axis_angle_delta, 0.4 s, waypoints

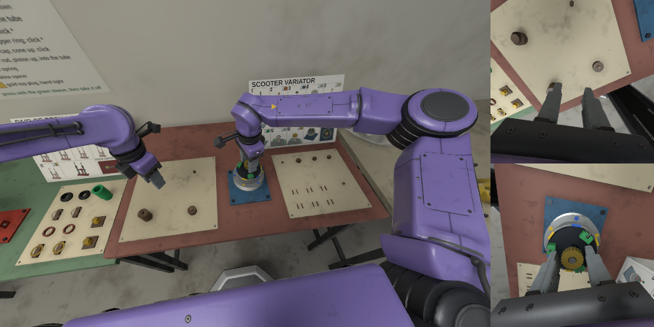R 471 -75 143, 0 0 -100, 94 34 0, 42. L 425 216 176, 0 0 -100, -62 -78 0, 34. Base. Head -9 53. Camera 124 -11 605, 60 -9 -80, -15 -99 0

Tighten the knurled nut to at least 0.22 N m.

right position: 0.0 0.0 0.0; rotation: 0.00 0.01 1.00 38.4
left position: 0.0 0.0 0.0; rotation: 0.99 0.09 0.11 0.3
base: -0.1 0.0 0.1
